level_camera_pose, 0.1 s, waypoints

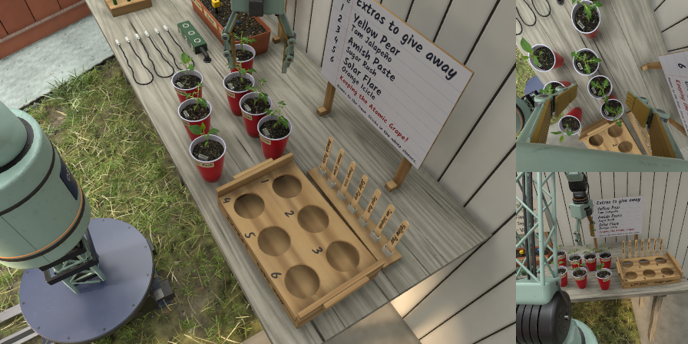R 6 640 831, 0 100 1, 99 0 -11, 124. Base. Camera 1672, 0 80 59, 100 -1 0
R501660458500600501599500489124 B500500500

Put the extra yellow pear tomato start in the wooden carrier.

R500667455500600500600500499124 B499500500
